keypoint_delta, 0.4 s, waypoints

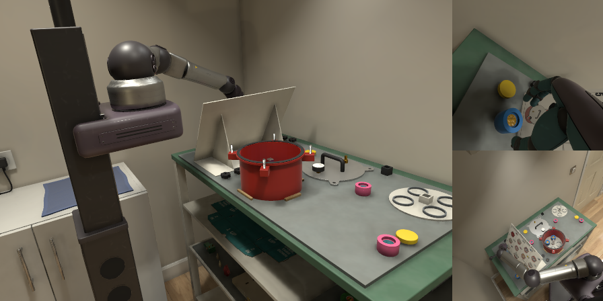R 97 386 1402, 3 99 -11, 95 0 30, 59, tips 15 10 124, 24 83 125, 6 84 125, -10 40 66, -21 39 60. Base. Camera 471, -3 33 94, 100 8 0

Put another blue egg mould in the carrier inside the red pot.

R500504501495501500504501503t500500500i500500500m500500500r500500500l500500500 B500500500
